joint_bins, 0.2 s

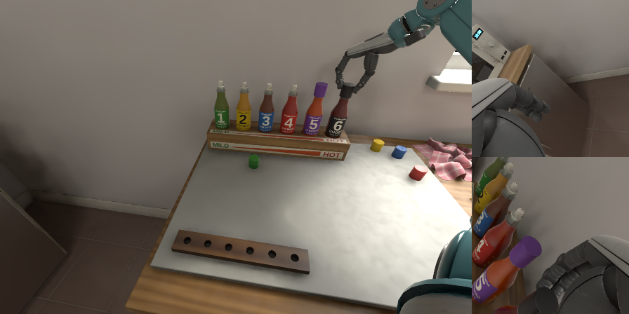R joints -14 94 55 67 99 -80 -25, 478 -637 240, 6 0 -100, 99 8 6, 24, tips 15 27 125, 24 65 126, 6 66 125. L joints 121 84 -53 118 96 -106 34, 402 398 323, 0 0 -100, -100 0 0, 96, tips 15 12 123, 21 -106 124, 4 -106 125. Torso joints 183. Base. Head -36 39. Camera 194 -50 447, 63 -45 -63, -58 -81 0

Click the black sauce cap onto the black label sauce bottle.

126 125 126 130 128 132 127 19 131 146 117 126 119 123 128 118 122 128 127 128 128 128 128 129 255 128 128 128 128 128 128 128 128 128 128 128 128 128 128 128
